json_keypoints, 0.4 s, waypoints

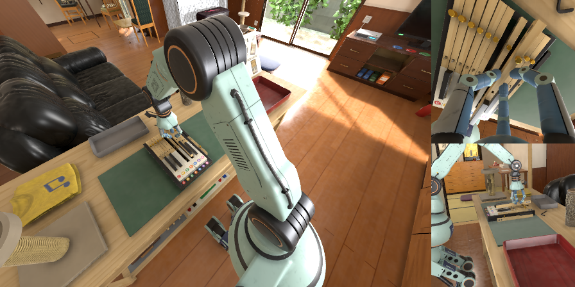R 507 -3 103, 4 0 -100, 0 -100 0, 19, tips 0 -12 147, 17 11 145, -17 11 145. Base. Camera 29 159 673, 41 -40 -82, -70 -71 0
{"arm": {"points": [501.7, -3.0, 223.2, 506.9, 16.8, 103.4, 507.1, -22.0, 103.3], "thumb": [0.0, -11.9, 147.0], "index": [16.5, 11.2, 145.1], "middle": [-17.2, 11.0, 145.4]}, "base": [0.0, 0.0, 0.000]}

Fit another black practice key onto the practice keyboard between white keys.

{"arm": {"points": [500.7, -3.6, 219.7, 507.2, 8.0, 99.8, 507.3, -15.9, 99.9], "thumb": [0.0, 2.3, 139.4], "index": [11.3, 1.3, 141.4], "middle": [-12.1, 0.9, 141.2]}, "base": [0.0, -0.1, 0.000]}
